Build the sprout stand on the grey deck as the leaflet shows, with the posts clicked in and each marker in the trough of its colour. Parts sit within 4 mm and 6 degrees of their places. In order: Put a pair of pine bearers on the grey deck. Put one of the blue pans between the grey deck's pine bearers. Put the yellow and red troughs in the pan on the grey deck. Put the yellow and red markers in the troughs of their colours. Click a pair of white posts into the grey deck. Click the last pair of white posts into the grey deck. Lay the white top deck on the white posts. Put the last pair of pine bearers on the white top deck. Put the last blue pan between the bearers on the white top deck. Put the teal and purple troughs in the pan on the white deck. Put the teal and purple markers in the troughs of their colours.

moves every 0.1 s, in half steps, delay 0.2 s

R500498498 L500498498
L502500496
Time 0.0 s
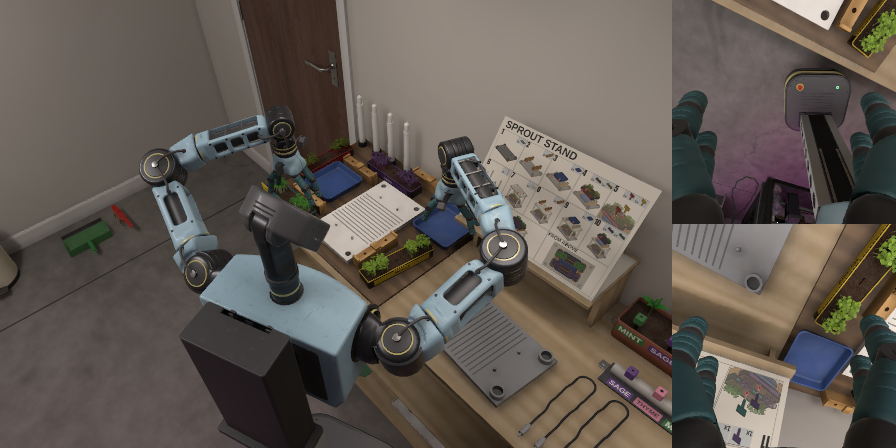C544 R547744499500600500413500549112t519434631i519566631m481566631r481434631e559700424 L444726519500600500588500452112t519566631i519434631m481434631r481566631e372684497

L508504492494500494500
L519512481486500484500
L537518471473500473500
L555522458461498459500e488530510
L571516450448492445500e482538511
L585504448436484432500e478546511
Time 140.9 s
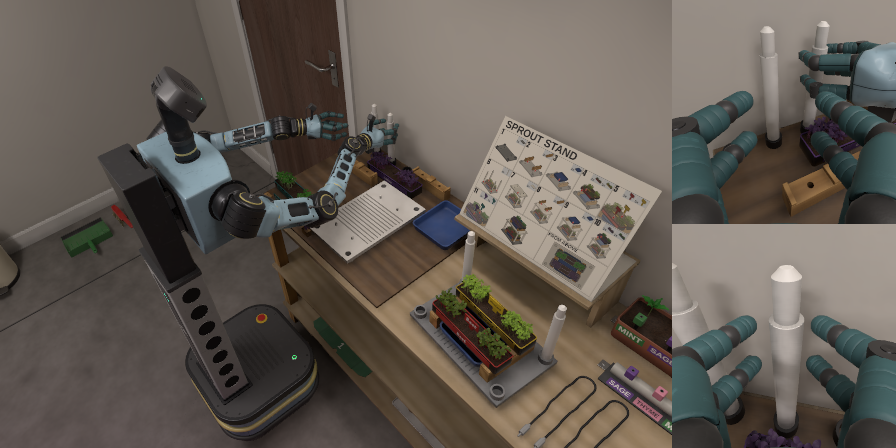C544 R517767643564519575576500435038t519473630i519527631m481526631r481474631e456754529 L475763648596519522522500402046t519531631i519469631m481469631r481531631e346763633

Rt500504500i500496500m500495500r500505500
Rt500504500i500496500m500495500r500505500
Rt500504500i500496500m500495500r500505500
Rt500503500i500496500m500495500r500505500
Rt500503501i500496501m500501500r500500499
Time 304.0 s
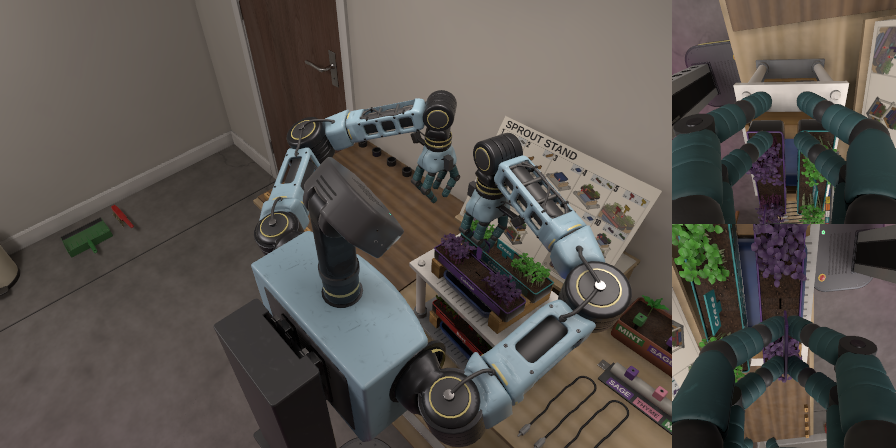C544 R553705442496600497416495446000t518496631i519507631m481507630r481495630e577668373 L534708488498600498587503550018t519517631i519483631m481483631r481516631e462675500

hold
hold
hold
L502498496
hold
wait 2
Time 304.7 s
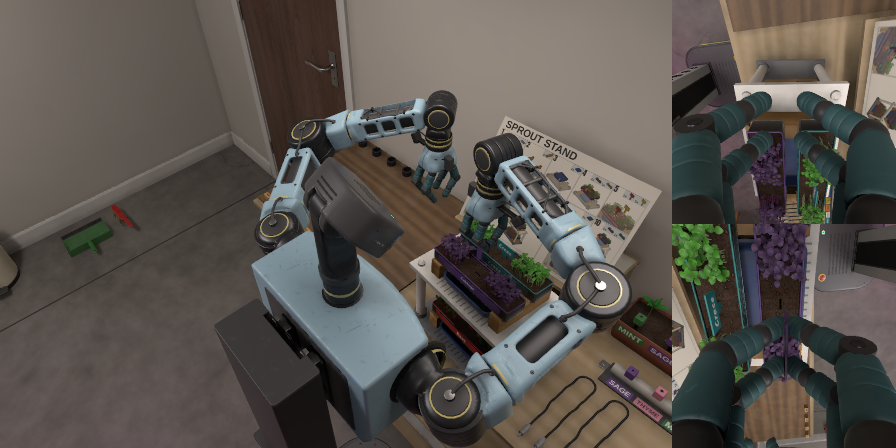C544 R553705442496600497416495446000t518496631i519507631m481507630r481495630e577668373 L534708488498600498587503550018t519517631i519483631m481483631r481516631e463675500

hold
R500524496
R500548496500500498500
R500562496
R500558496
R500544496
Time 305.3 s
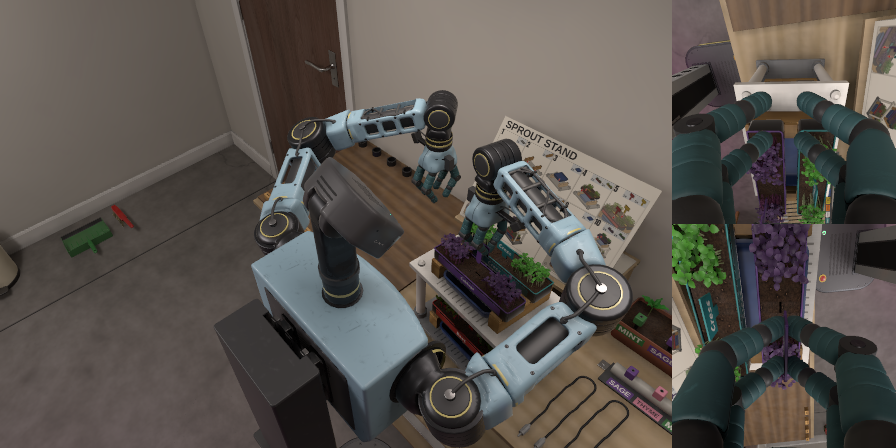C544 R553709442496600497416495446000t518496631i519507631m481507630r481495630e577670373 L534708488498600498587503550018t519517631i519483631m481483631r481516631e463675500

R500532498
R498524498
R498522498
hold
R500508496
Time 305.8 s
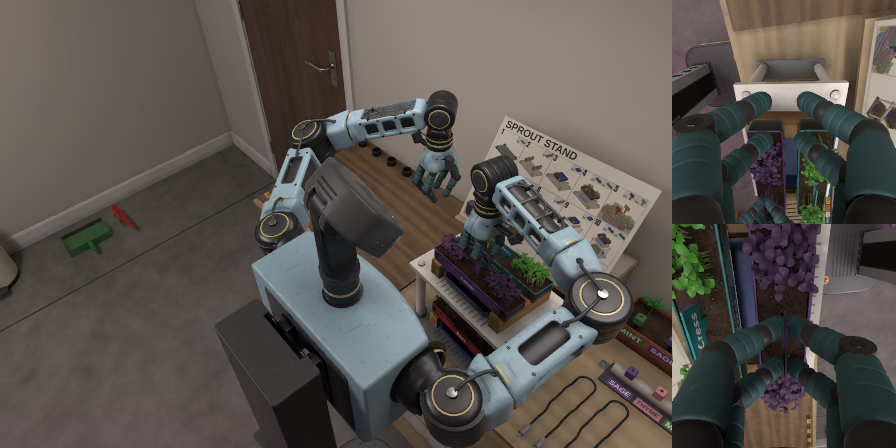C544 R553718442497600497416496446000t518496631i519507631m481507630r481495630e579675372 L534708488498600498587503550018t519517631i519483631m481483631r481516631e463675500

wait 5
R500498496
hold
hold
R500510496
R500522496
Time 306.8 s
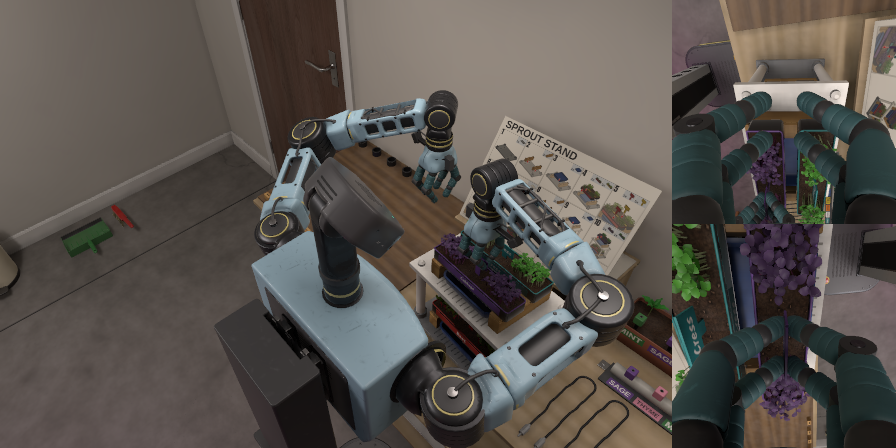C544 R553719442497600497416496446000t518496631i519507631m481507630r481495630e579675372 L534708488498600498587503550018t519517631i519483631m481483631r481516631e463675500

R500532496e502510500
R500534496e502510500
R500524498
hold
hold
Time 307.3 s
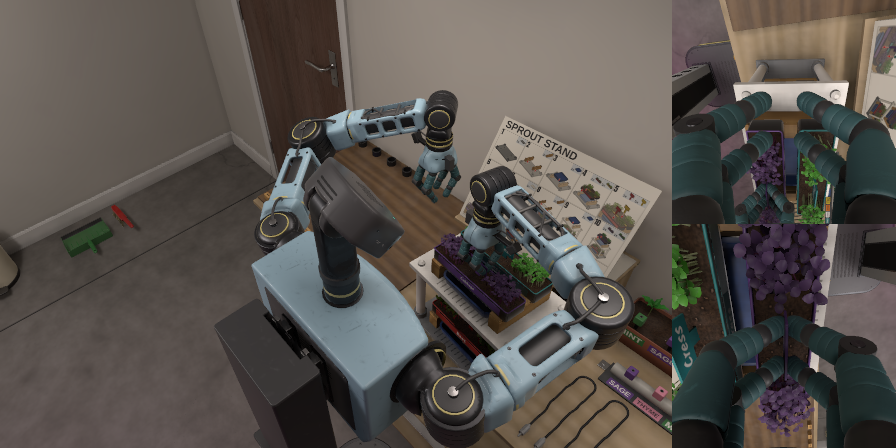C544 R553724442497600497416495446000t518496631i519507631m481507630r481495630e580677372 L534708488498600498587503550018t519517631i519483631m481483631r481516631e463675500

hold
R500506498
hold
Rt500509496i500484492m500484492r500515492
Rt500499500i500499500m500500501r500500501
Rt500498500i500502500m500502500r500498500
Rt500496500i500504500m500504500r500496500
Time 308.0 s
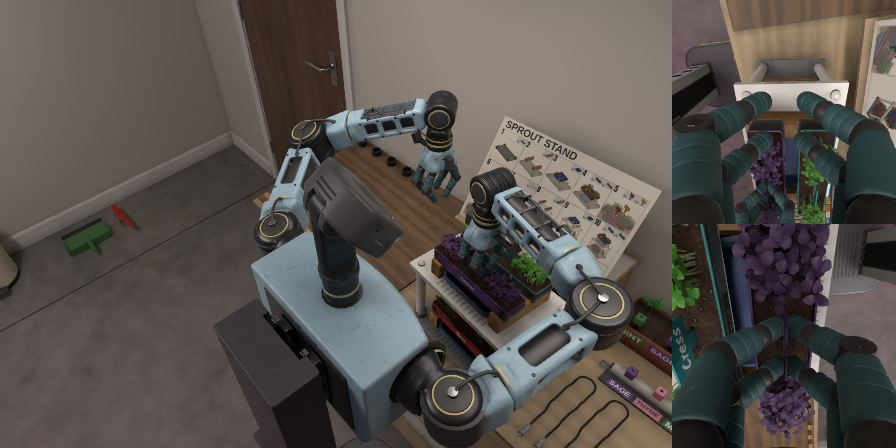C544 R553725442497600497416496446000t518496631i519508631m481507630r481495630e580677372 L534708488498600498587503550018t519517631i519483631m481483631r481516631e463675500

Rt500489499i500510499m500510499r500490499
Rt500489500i500510500m500511500r500489500
Rt500493500i500505500m500506500r500493500
Rm500501500
Ri500499500
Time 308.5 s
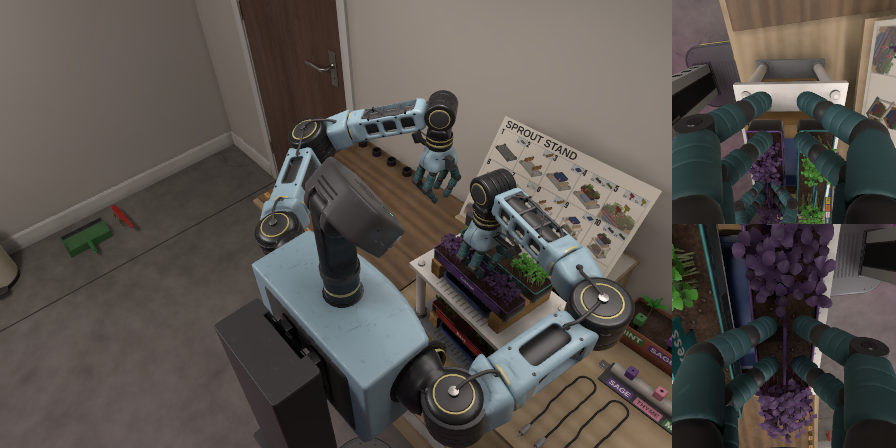C544 R553725442497600497416495446018t518484631i519518631m481518630r481484631e580677372 L534708488498600498587503550018t519517631i519483631m481483631r481516631e463675500

hold
R500488498 L492494494t500512500i500488500m500488500r500513500
R498468496 L478484487t500521500i500479500m500479500r500522500e486486500
R504448486t500487500i500512500m500512500r500487500 L459470479r500519500e472478501
R513436466t500479500i500521500m500521500r500479500 L445460472i500488500e460472501
R526436441 L443458470e458470499
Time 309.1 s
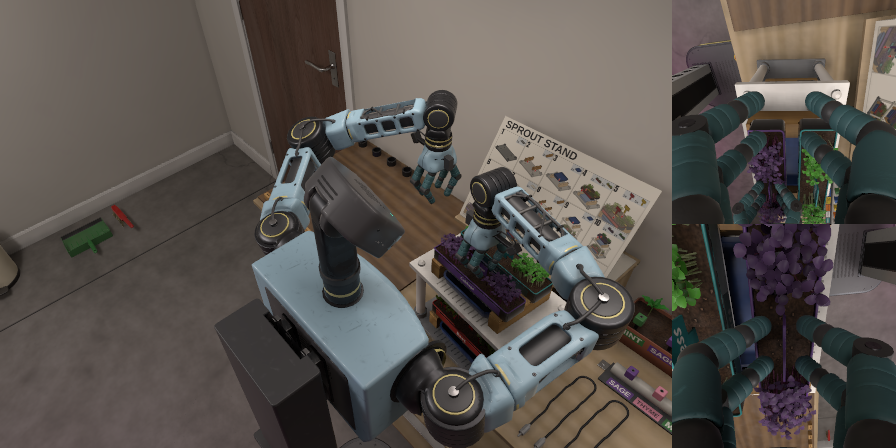C544 R553724442497600497416495446018t518483631i519517631m481517630r481483631e580677372 L533707487498600498587503550038t519528632i519474631m481473631r481526631e462674500

R538442417m500511500 L451462471
R547450401r500495500 L465472479
R553454392e525484397
R555458390e517474389 L492494494
R553458388e509474388
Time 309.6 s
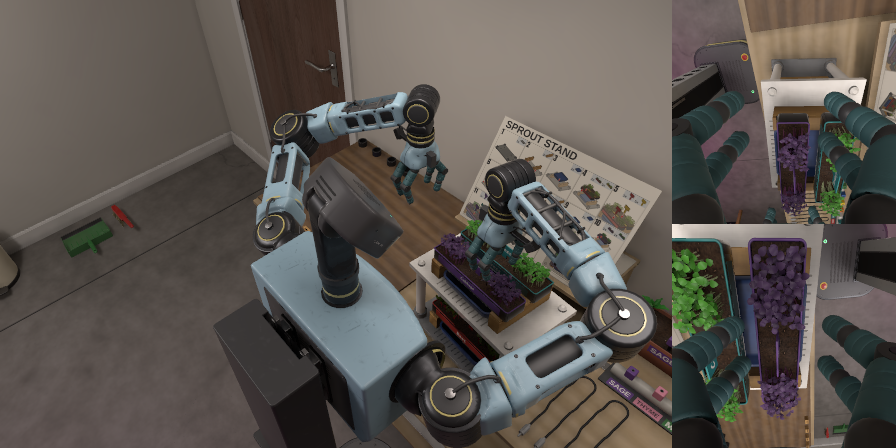C544 R558711430497600498416496446059t518462631i519537631m481537631r481463631e583672360 L523700482498600498587502550059t519538631i519462631m481462631r481537631e454669500

R551460391e503484394
R547462393
R543466403
R536474419e490494424
R526482443e488488446
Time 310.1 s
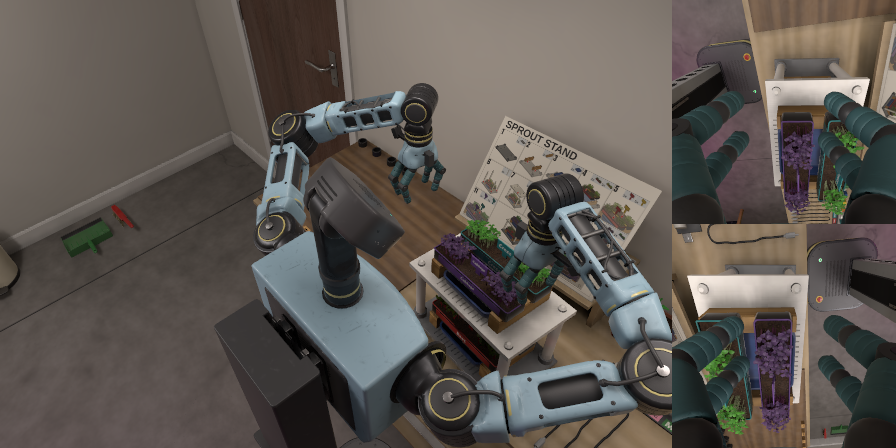C544 R571702406497600498416496446060t518462631i519538631m481537631r481462631e586669333 L522699482498600498587503550059t519538631i519462631m481462631r481538631e453669501

hold
R504496488
hold
hold
hold
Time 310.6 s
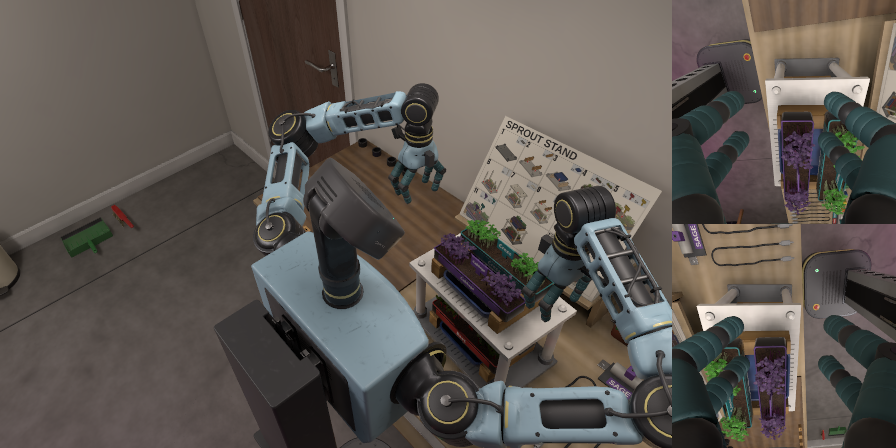C544 R575699397497600497416496446060t518462631i519538631m481537631r481462631e584668326 L522699482498600498587503550059t519538631i519462631m481462631r481538631e453669501

hold
hold
L498498498
hold
hold
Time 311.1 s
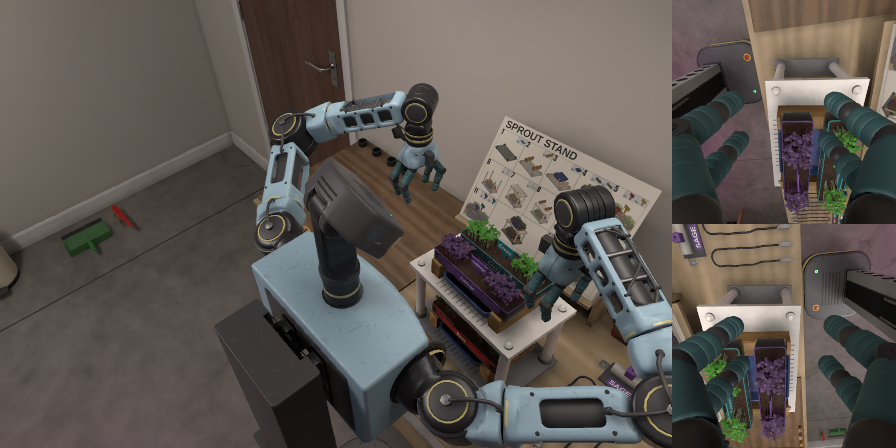C544 R575699397497600497416496446060t518462631i519538631m481537631r481462631e584668326 L522699482498600498587503550059t519538631i519462631m481462631r481538631e453669501

hold
hold
hold
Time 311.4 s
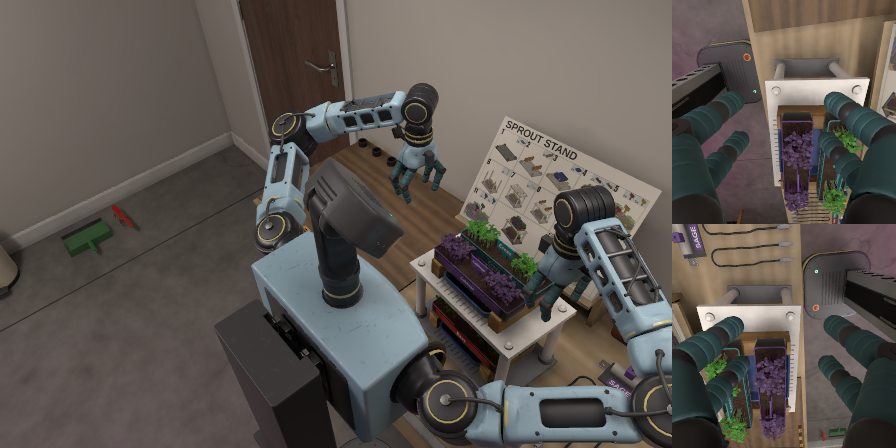C544 R575699397497600497416495446060t518462631i519538631m481537631r481462631e584668326 L522699482498600498587503550059t519538631i519462631m481462631r481538631e453669501

hold
R498498498
done
